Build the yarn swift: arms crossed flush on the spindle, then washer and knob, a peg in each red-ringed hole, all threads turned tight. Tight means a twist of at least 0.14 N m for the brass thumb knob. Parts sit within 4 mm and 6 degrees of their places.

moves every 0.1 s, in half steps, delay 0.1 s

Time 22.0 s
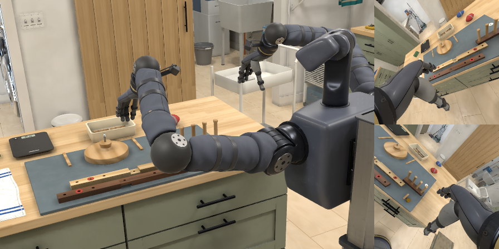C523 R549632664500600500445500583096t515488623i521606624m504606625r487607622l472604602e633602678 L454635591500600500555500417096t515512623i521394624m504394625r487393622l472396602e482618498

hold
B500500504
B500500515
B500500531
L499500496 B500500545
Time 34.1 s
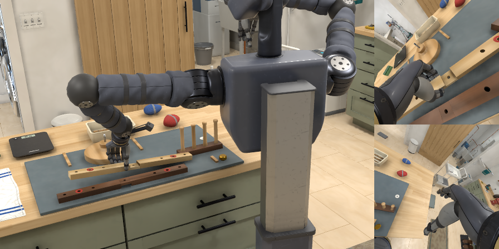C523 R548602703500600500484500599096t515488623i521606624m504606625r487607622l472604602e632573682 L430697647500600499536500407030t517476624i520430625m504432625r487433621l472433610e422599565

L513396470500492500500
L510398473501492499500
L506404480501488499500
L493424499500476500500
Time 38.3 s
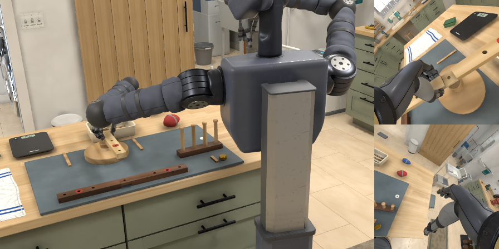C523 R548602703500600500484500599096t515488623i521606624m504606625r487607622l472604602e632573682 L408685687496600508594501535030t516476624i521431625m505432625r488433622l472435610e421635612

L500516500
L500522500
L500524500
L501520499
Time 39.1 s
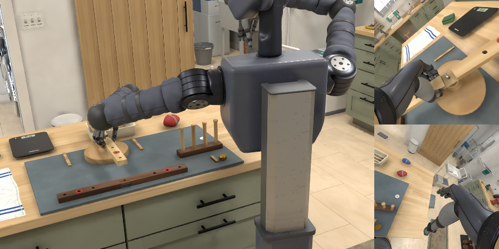C523 R548602703500600500484500599096t515488623i521606624m504606625r487607622l472604602e632573682 L408692687496600508594501535030t516476624i521431625m505432625r488433622l472435610e422637612

L500500500t500501500i500499500m500499500r500499500l500499500
Lt500502500i500498500m500498500r500498500l500497500
Lt500502500i500496500m500496500r500496500l500496500
Lt500503500i500496500m500496500r500495500l500495500
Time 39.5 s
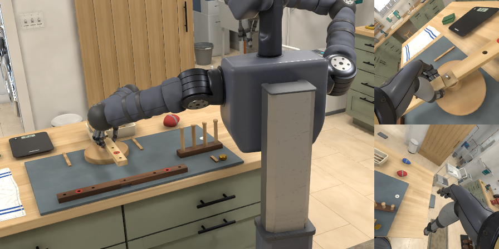C523 R549602703500600500484500599096t515488623i521606624m504606625r487607622l472604602e632573682 L408692687496600508594501535035t516479624i521429626m504430625r488431622l472433610e422637612

Lt500508500i500493500m500493500r500492500l500487500
Lt499505500i500496500m500495500l500489500
hold
hold
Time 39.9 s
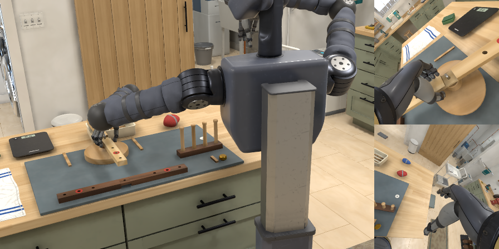C523 R548602703500600500484500599096t515488623i521606624m504606625r487607622l472604602e632573682 L408692687496600508594501535047t515485624i521423626m504423625r488423622l472421610e422637612

Lt500499500
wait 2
L500478500
L500460497500502500500
L497460483499510501500
L493470465499522501500
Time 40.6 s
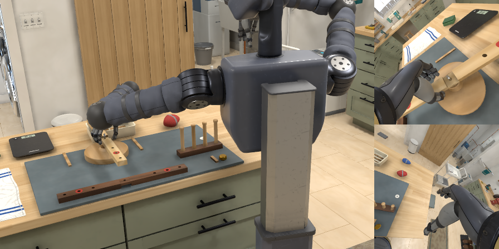C523 R548602703500600500484500599096t515488623i521606624m504606625r487607622l472604602e632573682 L408688686496600508594501535046t515484624i521423626m504423625r488422622l472420610e421636612

L485486439496540501500
L481502415494558503500
L484510398494572503500
L491514388494578503500
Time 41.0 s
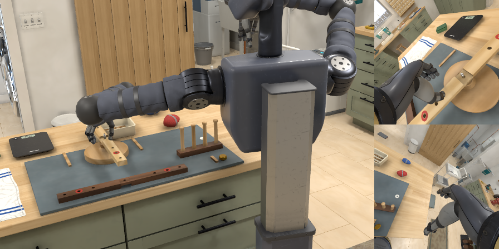C523 R548602703500600500484500599096t515488623i521606624m504606625r487607622l472604602e632573682 L404685671496600506600504498046t515484624i521423626m504423625r488422622l472420610e416615586

L509520390493580501500e528352400
L529526396494582500500e539380425
L547534403496580499500e537414444
L562542409494576497500e530450454
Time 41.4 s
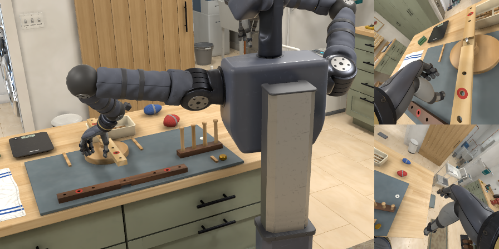C523 R549602703500600500484500599096t515488623i521606624m504606625r487607622l472604602e632572682 L408690647497600503580504440046t515484624i521423626m504423625r488422622l472420610e423588569

L563540421494568497500
L556534434496558499500
L540526452499542499500
L524516470499526499500
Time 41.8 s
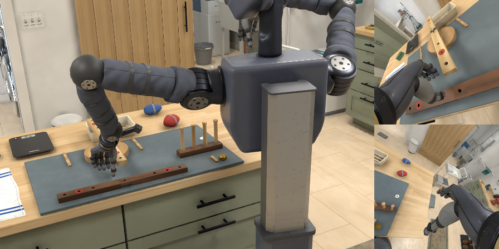C523 R548602703500600500484500599096t515488623i521606624m504606625r487607622l472604602e632573682 L421698630499600501543501410046t515484624i521423626m504423625r488422622l472420610e427586559

L513508487499512499500
L503504497499504499500
hold
hold
